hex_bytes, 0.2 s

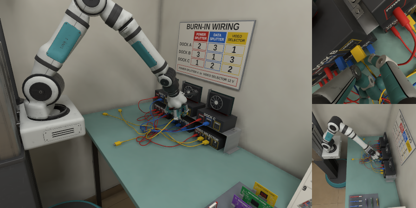R 161 386 875, 41 84 35, -74 53 -42, 39, tips 0 28 100, 9 1 146, 16 22 108, -16 22 108, -8 2 146. Base. Camera 1305, 2 36 93, 100 -6 0

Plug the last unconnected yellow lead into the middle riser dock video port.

7F87C9819800800800C1D800800800800800800800800800800800800800800800800800800
